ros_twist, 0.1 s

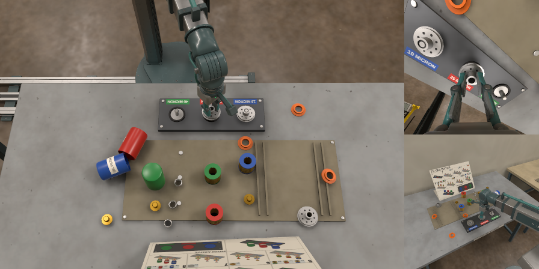R 561 173 52, 0 0 -100, 64 -77 0, 21. Base. Camera 1167 167 1167, -42 -2 -91, 0 100 -2

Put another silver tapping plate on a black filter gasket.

twist: {linear: {x: 0.001, y: 0.000, z: -0.021}, angular: {x: 0.00, y: 0.00, z: 0.00}}
gripper: {position: 0.015}
cmd_vel: {linear: {x: 0.000, y: 0.000}, angular: {z: 0.00}}
